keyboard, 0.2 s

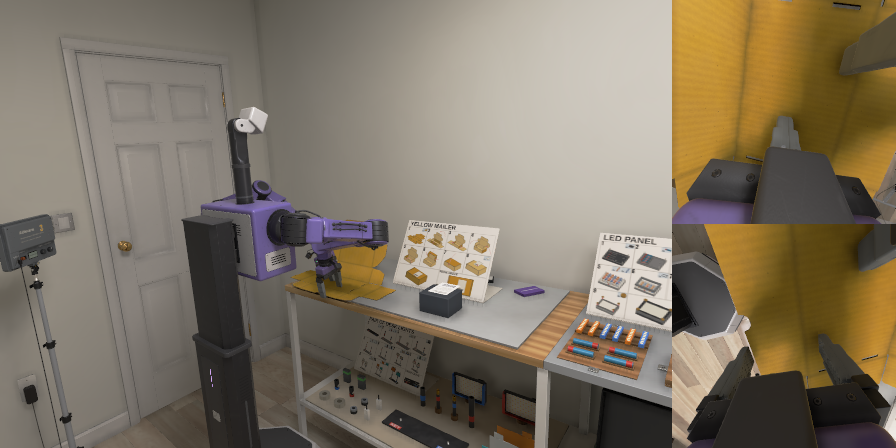R -62 631 1708, 11 99 11, 67 -16 73, 94. L -57 628 1852, 29 95 -6, -67 16 -73, 0. Base. Camera 655, -1 20 98, 100 6 0

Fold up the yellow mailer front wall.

R> d2 r2 w2 j1 L> f1
